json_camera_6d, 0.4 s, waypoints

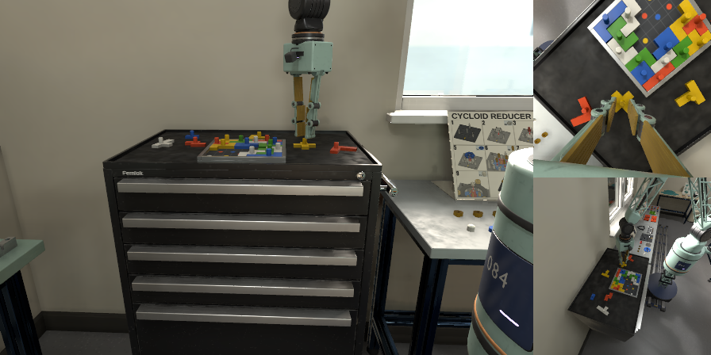R 114 -144 1013, 0 95 31, -62 -24 75, 30. Base. Camera 232, 0 -95 -31
{"arm": {"position": [0.114, -0.144, 1.013], "rotation": [-0.783, 0.194, -0.590, -0.622, -0.240, 0.746], "gripper": 0.030}, "base": [0.000, 0.000, 0.000]}

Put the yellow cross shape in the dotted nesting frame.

{"arm": {"position": [0.114, -0.127, 1.019], "rotation": [-0.783, 0.194, -0.590, -0.621, -0.240, 0.746], "gripper": 0.030}, "base": [0.000, 0.000, 0.000]}
